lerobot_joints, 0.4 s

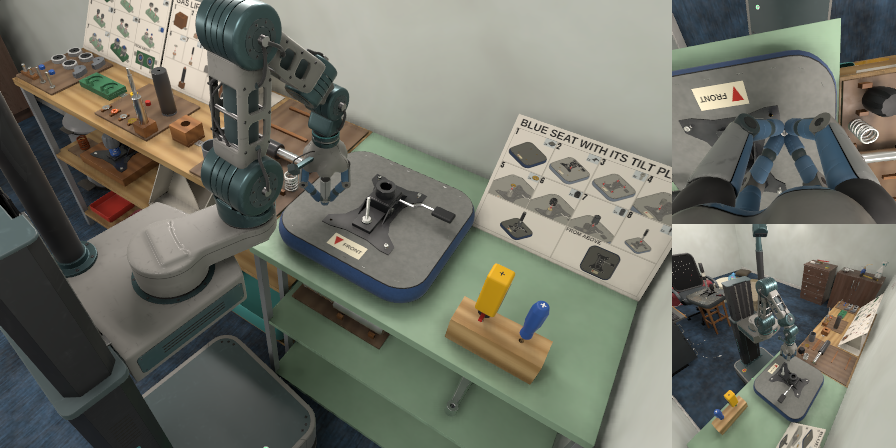R joints 15 -18 -1 144 0 37 -41, 452 -29 130, -1 0 -100, 71 70 -1, 7, tips 0 -13 157, 14 0 157, 0 13 158, -13 0 157. Torso joints 585. Base. Camera -169 -617 921, 52 46 -72, 68 -73 2
{"j1.pos": 14.7, "j2.pos": -17.8, "j3.pos": -0.5, "j4.pos": 143.9, "j5.pos": 0.0, "j6.pos": 37.0, "j7.pos": -41.3, "grip.pos": 4, "thumb_x.pos": 0.0, "thumb_y.pos": -13.2, "thumb_z.pos": 157.4, "index_x.pos": 14.4, "index_y.pos": 0.0, "index_z.pos": 157.3, "middle_x.pos": 0.0, "middle_y.pos": 13.0, "middle_z.pos": 157.6, "ring_x.pos": -12.6, "ring_y.pos": 0.0, "ring_z.pos": 157.0, "t1.pos": 585.2, "forward.pos": 0.0, "left.pos": 0.0, "turn_left.pos": 0.0}

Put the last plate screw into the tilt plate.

{"j1.pos": 17.7, "j2.pos": -16.9, "j3.pos": 0.1, "j4.pos": 144.0, "j5.pos": 0.0, "j6.pos": 36.2, "j7.pos": -43.5, "grip.pos": 0, "thumb_x.pos": 0.0, "thumb_y.pos": -11.1, "thumb_z.pos": 156.2, "index_x.pos": 11.4, "index_y.pos": 0.0, "index_z.pos": 156.1, "middle_x.pos": 0.0, "middle_y.pos": 9.5, "middle_z.pos": 156.0, "ring_x.pos": -10.2, "ring_y.pos": 0.0, "ring_z.pos": 155.8, "t1.pos": 585.2, "forward.pos": -0.1, "left.pos": 0.0, "turn_left.pos": 0.0}
